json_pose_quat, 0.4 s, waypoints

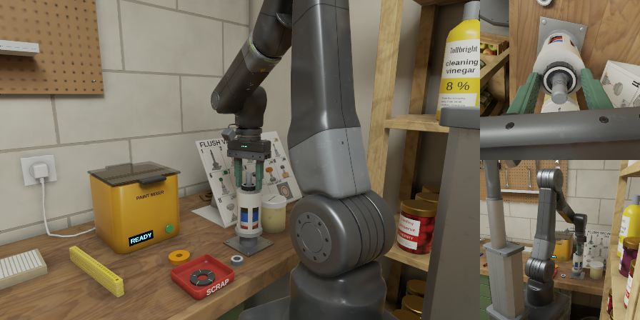R 435 -26 181, -1 0 -100, 83 56 0, 51. Base. Camera -262 316 417, 89 -40 -21, -41 -91 0
{"arm": {"position": [0.435, -0.026, 0.181], "rotation": [0.003, -0.469, -0.883, 0.000], "gripper": 0.051}, "base": [0.000, 0.000, 0.000]}

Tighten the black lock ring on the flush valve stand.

{"arm": {"position": [0.435, -0.026, 0.180], "rotation": [-0.001, -0.068, -0.998, 0.001]}}
